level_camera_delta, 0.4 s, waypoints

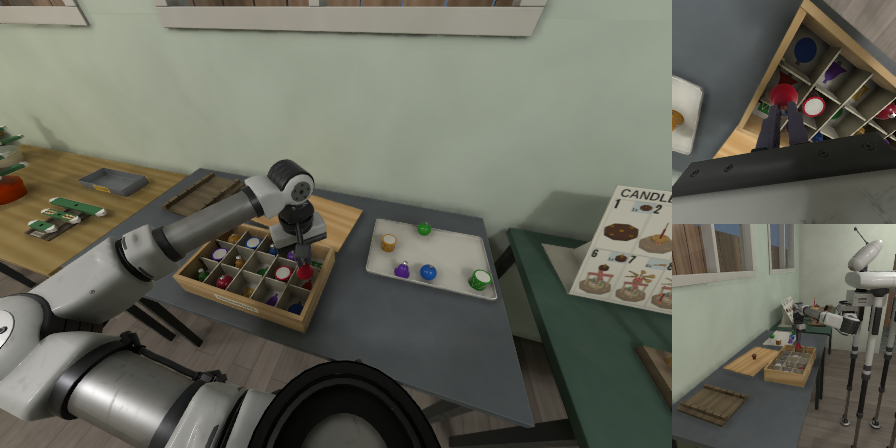R -80 447 333, 0 100 0, -89 0 -45, 12. Base. Camera 582, 0 70 72, 100 0 0

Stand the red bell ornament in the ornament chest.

R499518499500500500497 B500500500
